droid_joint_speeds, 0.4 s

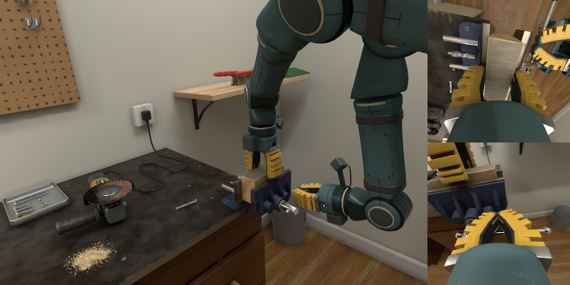R joints -23 78 -19 119 18 -88 3, 568 -74 862, 98 0 -20, 0 -100 0, 0. L joints -10 67 12 69 -38 56 -50, 646 -19 928, 0 0 -100, -100 0 0, 42. Torso joints 161. Camera 242 464 1225, 73 -60 -32, -65 -75 -9

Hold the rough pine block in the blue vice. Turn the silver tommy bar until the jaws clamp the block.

[0.06, 0.14, 0.00, -0.11, -0.01, -0.03, 0.02, 1.00, 0.00, 0.00, 0.00, 0.00, 0.00, 0.00, 0.00, 0.62, 0.000]
